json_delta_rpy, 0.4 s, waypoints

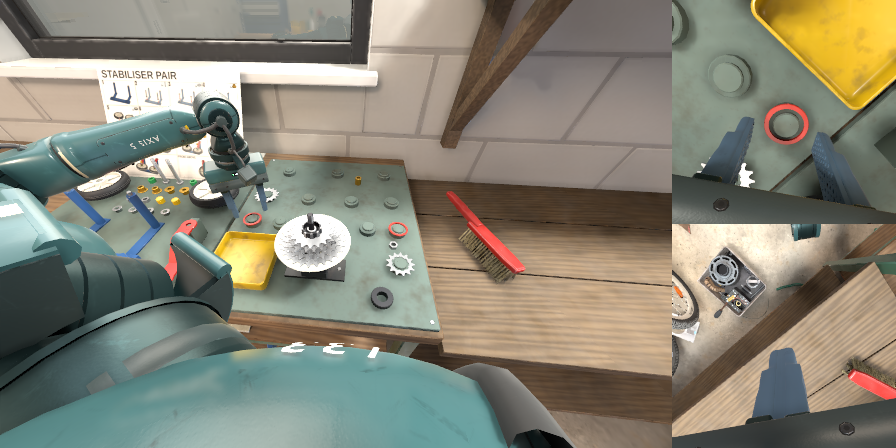R 361 -268 194, 0 0 -100, 0 100 0, 0. L 318 429 48, 0 0 -100, -83 55 1, 54. Base. Head 33 45. Camera 97 45 391, 59 39 -71, 55 -84 0

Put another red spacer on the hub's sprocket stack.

{"left": {"position": {"x": -1.3, "y": 2.3, "z": -23.4}}, "base": {"forward": -0.1, "left": 0.0, "turn_left": 0.0}, "head": {"pan": -0.1, "tilt": 0.0}}
